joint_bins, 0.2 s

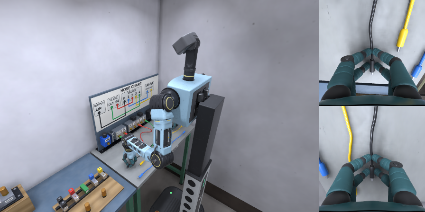R joints -21 5 12 104 11 -85 -10, 294 -318 15, 0 4 -100, 100 -2 0, 0, tips 19 -8 132, 19 7 132, -19 12 131, -19 -11 130. L joints -20 16 -7 106 15 -83 14, 300 248 15, 1 -4 -100, -100 -6 0, 0, tips 19 8 132, 19 -8 132, -19 -11 130, -19 12 130. Torso joints 926. Base. Camera -306 810 892, 50 -74 -45, -82 -58 4

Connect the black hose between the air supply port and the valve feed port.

128 128 128 128 128 128 128 0 128 128 128 128 128 128 128 128 128 128 128 128 128 128 128 128 128 128 128 0 128 127 127 128 129 127 128 129 127 128 127 127 128 128 128 128
